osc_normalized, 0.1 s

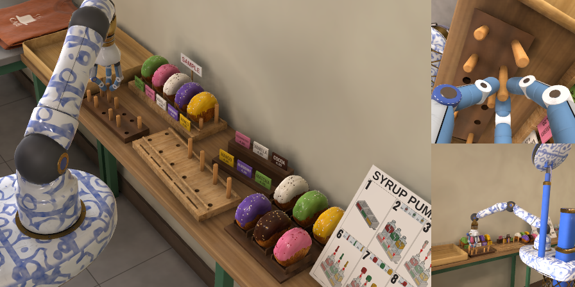R 456 441 81, 0 0 -100, 100 -7 0, 10, tips 0 -13 146, 11 7 146, -11 6 146. Base. Camera -320 -1092 1170, 49 62 -61, 80 -60 3

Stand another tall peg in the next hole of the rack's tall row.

[0.000, 0.001, 0.024, 0.000, 0.000, 0.000, 1.00, 0.000, 0.007, -0.003, 0.000, 0.000, 0.000, 0.007, -0.004, -0.006, 0.000, 0.000, 0.000]
